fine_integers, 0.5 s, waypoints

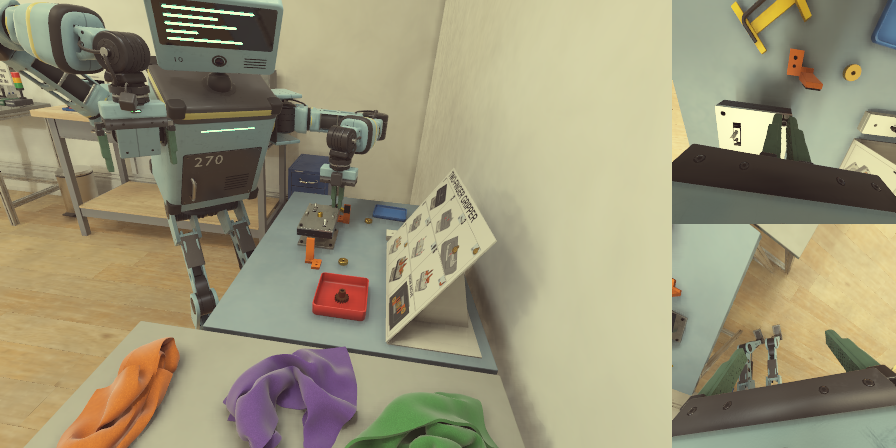R 407 -288 293, 0 0 -100, 0 -100 0, 110. L 425 239 91, 0 0 -100, 77 64 0, 8. Base. Camera 1218 -418 531, -69 57 -45, 61 79 7
40744,-28786,29307,-31413,-7,-36,11000,42501,23936,9108,13355,28412,-1,828,0,0,0

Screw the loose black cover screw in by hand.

40743,-28800,29316,-31410,-7,-41,11000,42498,23935,9111,9265,29993,5,2375,0,-20,0
